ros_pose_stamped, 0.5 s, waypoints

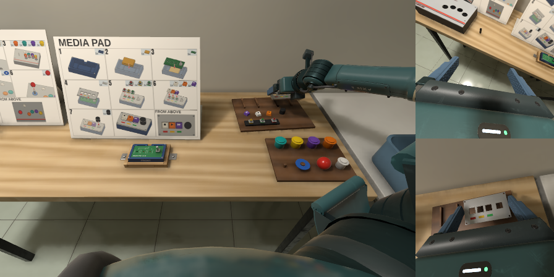R 521 -592 67, 66 -31 -69, -42 -91 1, 99. L 415 377 208, 74 -19 -64, -25 -97 -1, 110. Base. Head -29 45. Camera 101 -40 458, 62 -34 -71, -48 -88 0
right_pose: {position: {x: 0.5207, y: -0.5925, z: 0.0669}, orientation: {x: 0.897, y: -0.193, z: 0.386, w: 0.090}}
right_gripper: {position: 0.0988}
left_pose: {position: {x: 0.4154, y: 0.3771, z: 0.2080}, orientation: {x: 0.898, y: -0.117, z: 0.421, w: 0.051}}
left_gripper: {position: 0.1100}
base: {forward: 0.0000, left: 0.0000, turn_left: 0.000}
head: {pan: -0.504, tilt: 0.786}

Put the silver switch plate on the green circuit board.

right_pose: {position: {x: 0.4914, y: -0.4156, z: 0.1218}, orientation: {x: 0.894, y: -0.206, z: 0.387, w: 0.094}}
right_gripper: {position: 0.0853}
left_pose: {position: {x: 0.4153, y: 0.3773, z: 0.2080}, orientation: {x: 0.898, y: -0.117, z: 0.421, w: 0.051}}
base: {forward: -0.0001, left: 0.0000, turn_left: 0.000}
